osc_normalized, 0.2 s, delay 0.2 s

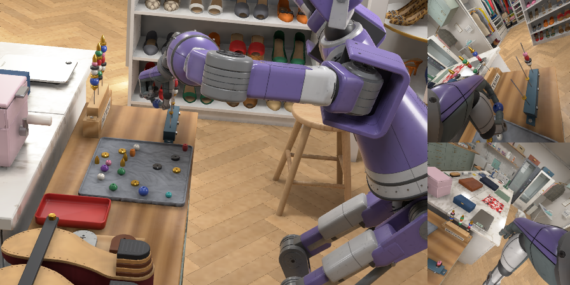R 517 -324 421, 0 0 -100, 100 0 0, 96, tips 15 -12 123, 21 106 124, 4 106 125, -13 107 122. L 538 -23 110, 2 -1 -100, -71 70 -2, 9, tips 18 -30 107, 18 -63 108, 6 -45 65, -10 -41 58. Base. Camera 343 1640 879, 2 -89 -46, -99 -7 9

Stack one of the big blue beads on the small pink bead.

[0.000, 0.000, 0.000, 0.000, 0.000, 0.000, -1.00, 0.000, 0.000, 0.000, 0.000, 0.000, 0.000, 0.000, 0.000, 0.000, 0.000, 0.000, 0.000, 0.015, -0.214, 0.169, 0.001, 0.003, 0.014, 1.00, 0.000, 0.000, 0.000, 0.000, 0.000, 0.000, 0.000, 0.000, 0.000, 0.000, 0.000, 0.000, 0.000, 0.000, 0.000]
